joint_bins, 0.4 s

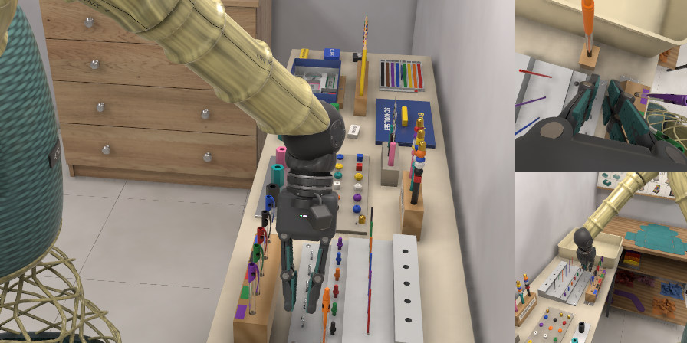R joints 148 25 17 118 -65 -64 147, 635 -326 79, -5 -42 -91, -99 12 0, 18. Torso joints 463. Camera 598 -1084 744, -3 85 -52, 100 3 0

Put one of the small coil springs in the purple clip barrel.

119 126 126 129 121 136 135 40 128
